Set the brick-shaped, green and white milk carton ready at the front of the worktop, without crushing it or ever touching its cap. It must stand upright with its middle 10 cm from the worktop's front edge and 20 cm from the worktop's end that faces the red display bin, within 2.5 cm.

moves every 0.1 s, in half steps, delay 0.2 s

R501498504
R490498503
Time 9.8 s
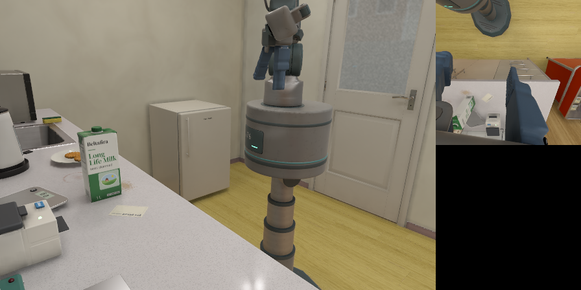C517 R542528455499600501538501408090e561409531

R474500503499498502500
R449502502497498503500
R425504500495496505500
R406504499496494507500
R396506500494492510500
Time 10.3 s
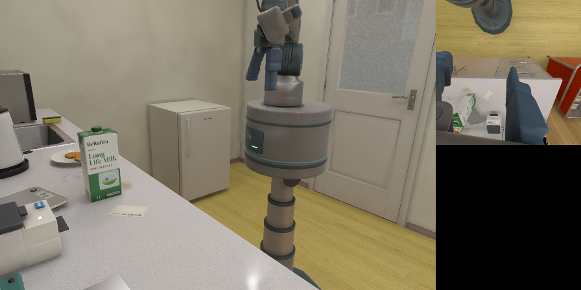C517 R532528454498600499540500408090e559410530

R392506501493492512500
R390506500492492515500
R390504500492492515500
R392506499492490515500
R392504499492490517500
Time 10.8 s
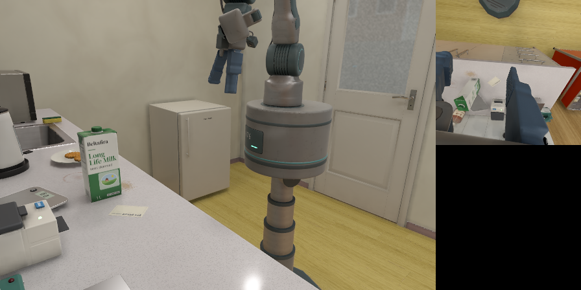C517 R504531454489599493546499411090e551412526

R390504500492490517500
R390504500490490517500
R390506500490490515500
R391504497492490515500
R391504497492490515500
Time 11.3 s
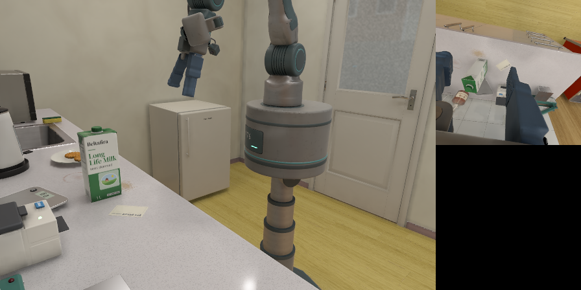C517 R476533453479596484555498416090e540415522

R391506497492492515500
R392510499492492515500
R393514497493492512500
R395518494494494510500
R402526492496496509500
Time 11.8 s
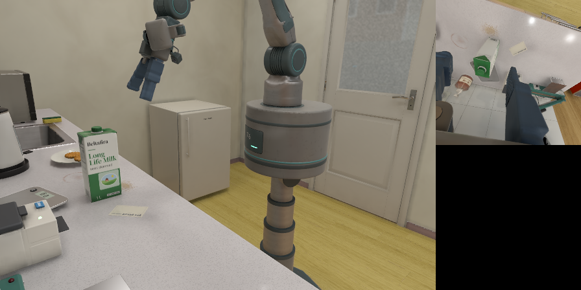C517 R447536452471593476562499421090e526422519

R414534491496496507500
R439536488
R462532490
R486522494
R498508499
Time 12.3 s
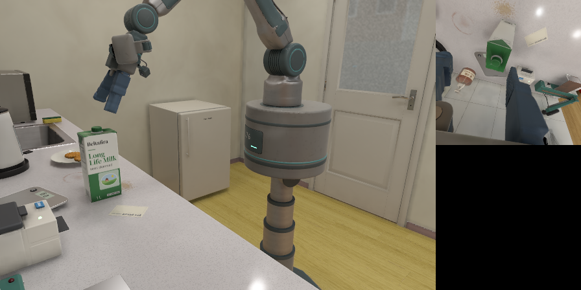C517 R428545449468591473564500423090e513432514

hold
hold
hold
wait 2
R503494503
hold
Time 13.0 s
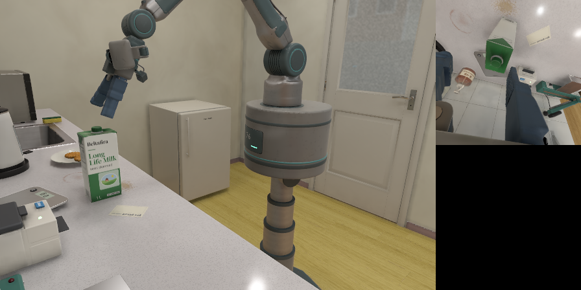C517 R427546448467591473564500423090e512433513

hold
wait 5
R499512498
R494530493500502500500
R488550487
R485560483500502500500
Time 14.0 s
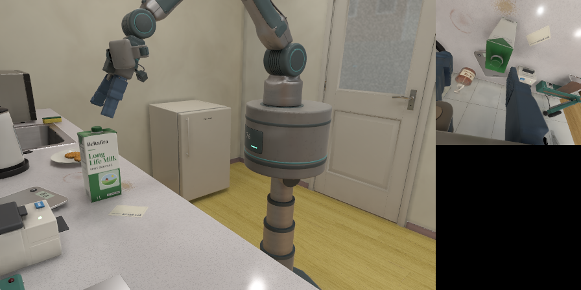C517 R427548448467591473564500423090e511434512

R481564485
R479562485
R480550489
R485540492
R490528494
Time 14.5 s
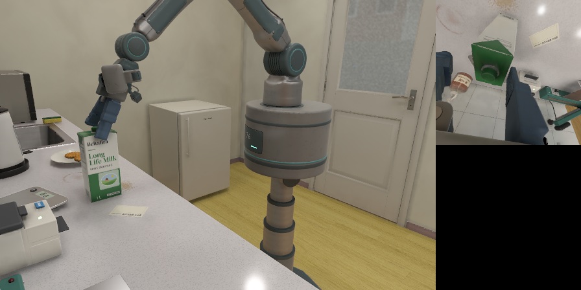C517 R422564443468591474563500422090e502446505

R493520496499500502487
R496510501
R497500505500500500500
hold
hold
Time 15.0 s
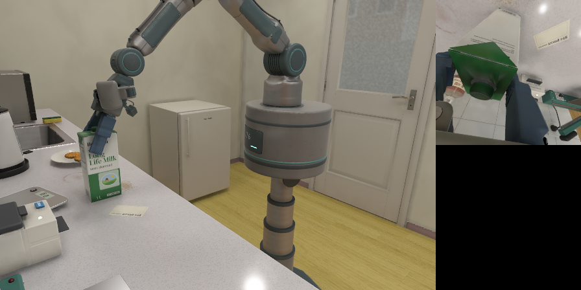C517 R420570442467591473563500422077e500450504

hold
R501498504500500500486
hold
hold
hold
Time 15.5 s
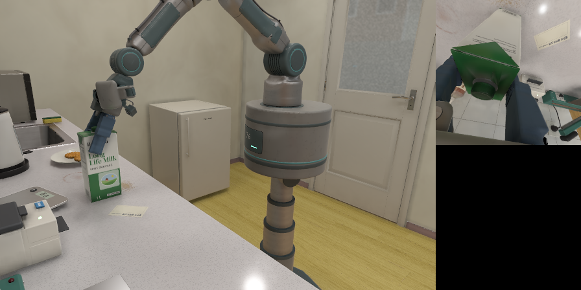C517 R419570442467591474563500422068e500450504

R502498501
R502498501500500500495
hold
hold
R502490501
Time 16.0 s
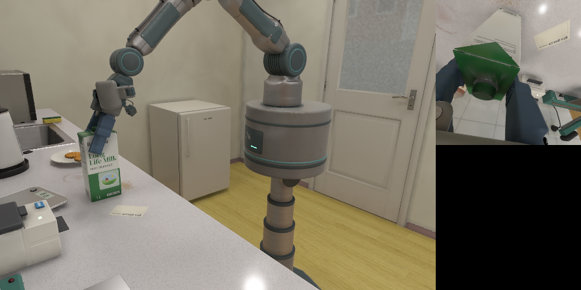C517 R419570442467591474563500422068e500450504

R502480501
R501468502
R499458504501500502500
R502460506
R504464505
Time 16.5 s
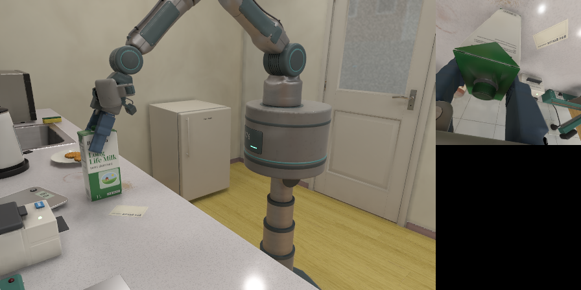C517 R419567442468591473563499422068e501448505

hold
hold
hold
R501492504502500501500
hold
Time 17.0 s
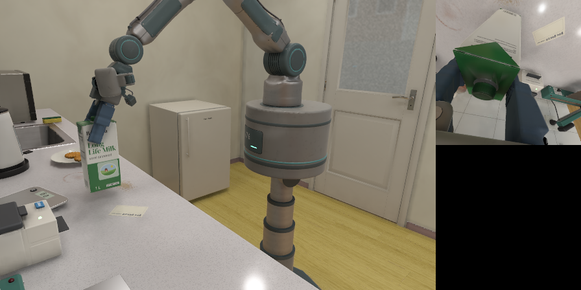C517 R419563442467591473563499422067e502446506

hold
hold
hold
hold
hold
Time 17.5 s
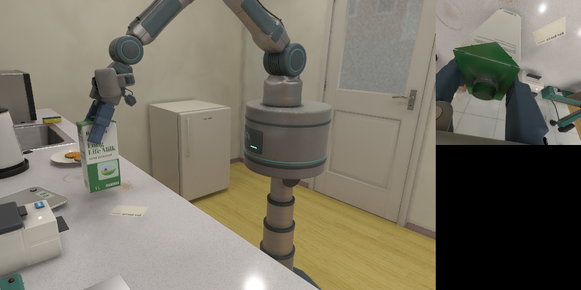C517 R419563442467591473563500422067e502446505

R502492506
hold
hold
hold
R513492494
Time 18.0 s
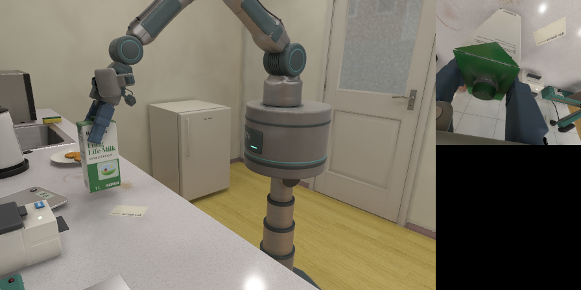C517 R419563442467591473563500422067e502446506

R526492482
R541492470
R553492458
R564492447502498499500
R574490440502496499500
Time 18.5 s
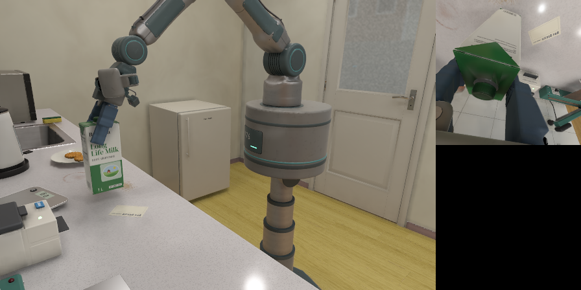C517 R425563437467591474563500422067e506445502

R579490434
R581490434501496502500
R582492431500496500500
R583492433500494500500
R581492432
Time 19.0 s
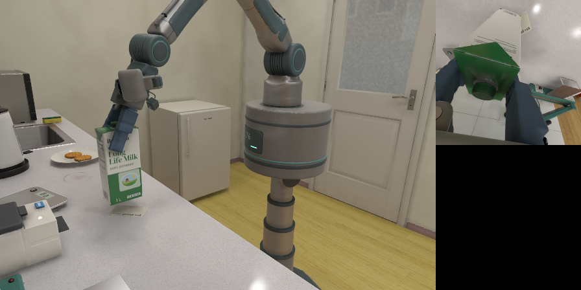C517 R444562420467591473565500424067e516443494

R581490432502496501500
R582490431502496499500
R582490431500494500500
R583492433
R583492433500496500500
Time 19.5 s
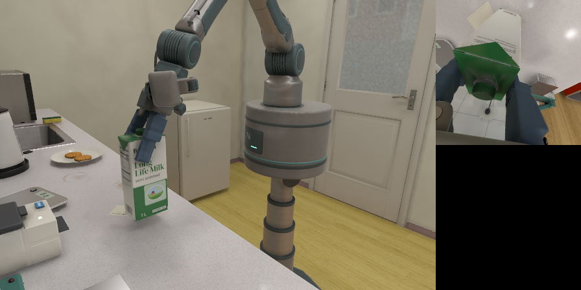C517 R465562401469591472567500426067e526445484

R582492431500496500500
R581490432500496500500
R581492434501496502500
R583490433501496502500
R583492433
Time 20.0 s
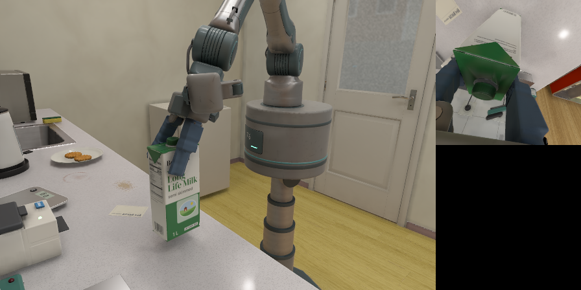C517 R486562382470591471570500428067e536450475

R577494435500498500500
R565506444
R553518458
R535528476
R520528488
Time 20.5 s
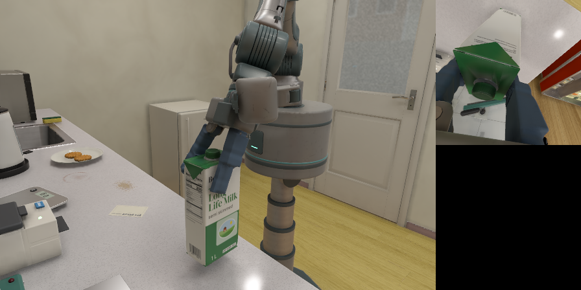C517 R504563365470591471571500429067e545460466

R508520500
R503510503
R502502506
hold
hold
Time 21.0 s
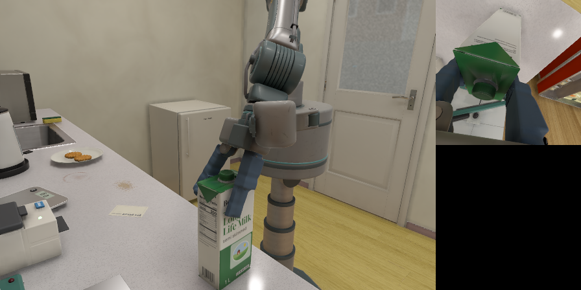C517 R508570362470591470571500429067e546464464

R503492503
hold
hold
hold
hold
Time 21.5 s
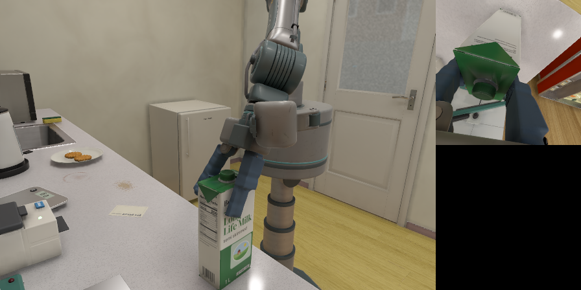C517 R508570362470591471571500429067e546464463

hold
hold
hold
hold
hold
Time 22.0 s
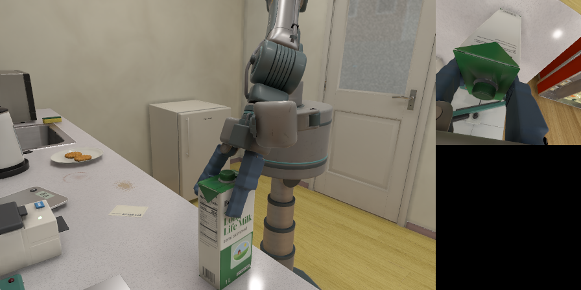C517 R508570362470591470571500429067e546464464

hold
hold
hold
R501496504500500500523
hold
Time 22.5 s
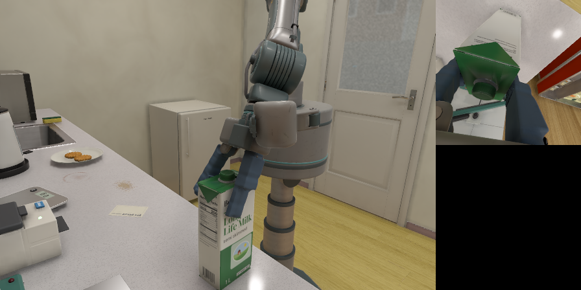C517 R508570362470591470571500429067e546464464

hold
hold
hold
hold
R502500506
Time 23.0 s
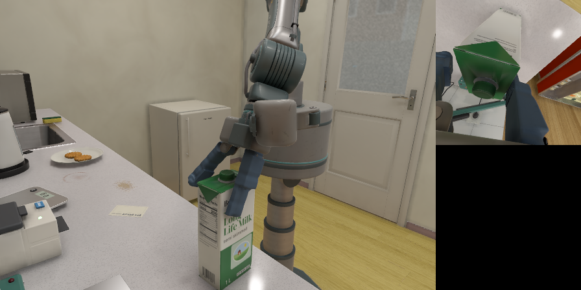C517 R508570362470591470571500429090e546465463

R503502503
R507494504
R513478509
R519452515
R524432525
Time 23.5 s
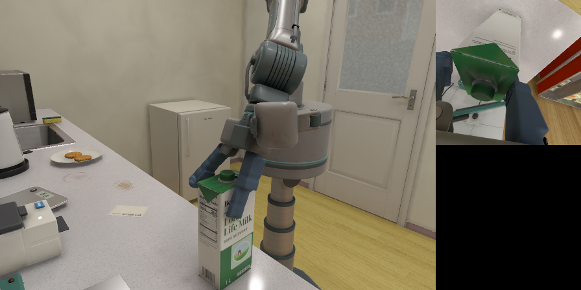C517 R509570362470591470571500429090e547463464

R527420528
R529416529
R528426525
R520442521
R512464513
